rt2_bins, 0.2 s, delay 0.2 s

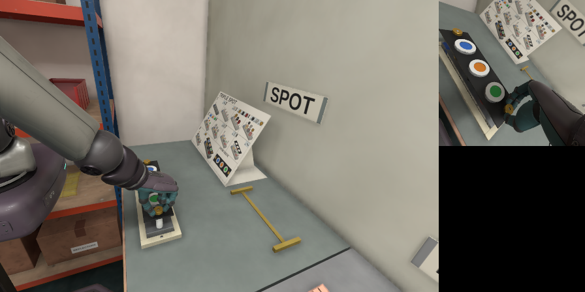R 365 -58 92, 0 0 -100, 91 42 0, 17, tips 15 30 124, 24 62 125, 6 61 125, -10 43 56, -22 42 51. Base. Camera 320 -479 472, 40 81 -43, 91 -40 7

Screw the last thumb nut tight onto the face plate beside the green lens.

0 128 128 128 129 128 61 251 129 130 127 128 128 128 128 127 128 128 128 128 128 128 128 128 128 128
